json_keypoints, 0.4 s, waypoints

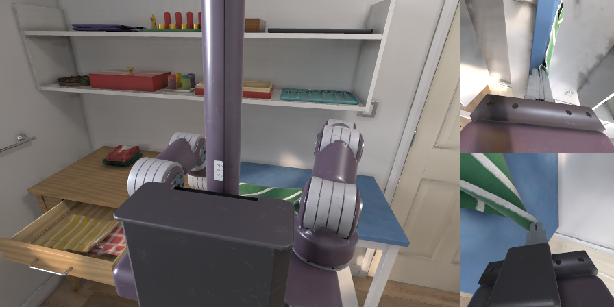R 688 -297 917, 79 -14 -59, 60 -2 80, 2. L 492 128 798, 97 -18 -18, 18 -2 98, 2. Base. Camera -392 -88 1537, 88 20 -42, 23 -97 1
{"right": {"points": [593.3, -280.7, 988.8, 681.8, -296.8, 908.7, 694.9, -297.2, 926.2]}, "left": {"points": [375.7, 149.8, 819.8, 493.8, 128.1, 809.2, 489.9, 128.6, 787.5]}, "base": [0.0, 0.0, 0.000]}

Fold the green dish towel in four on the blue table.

{"right": {"points": [584.5, -282.9, 1001.3, 673.1, -299.4, 921.5, 685.2, -299.7, 937.4]}, "left": {"points": [375.9, 149.3, 844.0, 493.3, 129.3, 826.2, 488.7, 129.9, 806.4]}, "base": [0.0, 0.2, 0.000]}
